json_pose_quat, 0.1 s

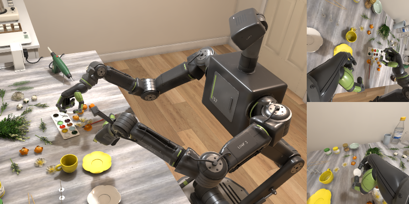R 656 -254 127, 25 64 -72, 94 -35 2, 12, tips 17 27 107, 18 65 107, 6 44 64, -10 42 57, -22 41 52. L 559 -89 178, -29 -91 -30, -60 -7 80, 27, tips 16 -18 107, 16 -75 108, 6 -44 74, -10 -40 66, -21 -39 60. Camera 825 831 990, -36 -72 -59, -91 41 7
{"right": {"position": [0.656, -0.254, 0.127], "rotation": [0.205, -0.759, -0.533, -0.312], "gripper": 0.012, "thumb": [0.017, 0.027, 0.107], "index": [0.018, 0.065, 0.107], "middle": [0.006, 0.044, 0.064], "ring": [-0.010, 0.042, 0.057], "little": [-0.022, 0.041, 0.052]}, "left": {"position": [0.559, -0.089, 0.178], "rotation": [0.588, 0.726, -0.347, 0.081], "gripper": 0.027, "thumb": [0.016, -0.018, 0.107], "index": [0.016, -0.075, 0.108], "middle": [0.006, -0.044, 0.074], "ring": [-0.010, -0.040, 0.066], "little": [-0.021, -0.039, 0.060]}}

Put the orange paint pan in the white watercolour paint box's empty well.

{"right": {"position": [0.634, -0.236, 0.137], "rotation": [0.247, -0.722, -0.529, -0.372], "gripper": 0.000, "thumb": [0.017, 0.028, 0.105], "index": [0.018, 0.060, 0.106], "middle": [0.006, 0.044, 0.065], "ring": [-0.010, 0.042, 0.058], "little": [-0.021, 0.041, 0.053]}, "left": {"position": [0.559, -0.094, 0.178], "rotation": [0.612, 0.723, -0.315, 0.061], "gripper": 0.028, "thumb": [0.016, -0.017, 0.107], "index": [0.017, -0.077, 0.108]}}
